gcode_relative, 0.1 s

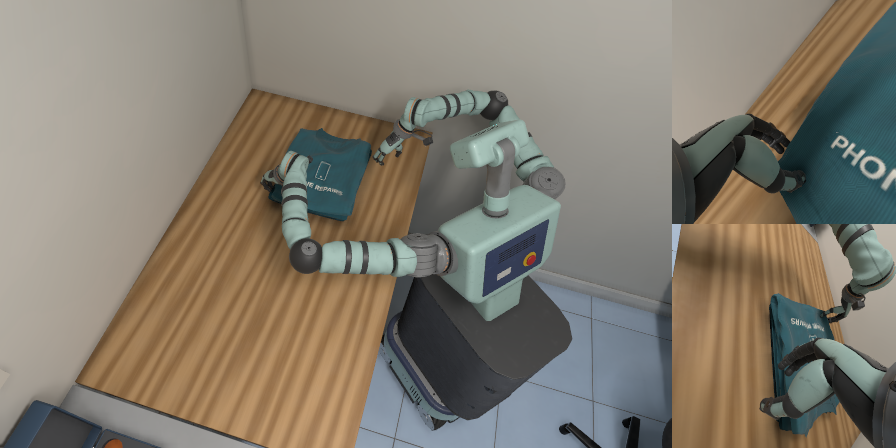R 501 77 931, 11 -24 -97, 13 97 -22, 44, tips 13 11 104, 18 67 105, 3 68 105. L 611 433 857, -5 -9 -99, -84 -54 9, 36, tips 13 -15 104, 18 -64 105, 4 -64 105. Base. Camera -257 792 2061, 46 -32 -83, -51 -86 5

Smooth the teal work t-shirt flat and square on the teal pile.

T1 G91 G1 X0.0 Y0.0 Z0.0 A0.0 B0.0 C0.0 S44.3
T2 G91 G1 X-0.7 Y-0.9 Z0.3 A0.0 B0.0 C0.0 S31.4
T2 M100 (thumb) 0.0 -2.8 0.0
T2 M100 (index) 0.0 1.0 0.0
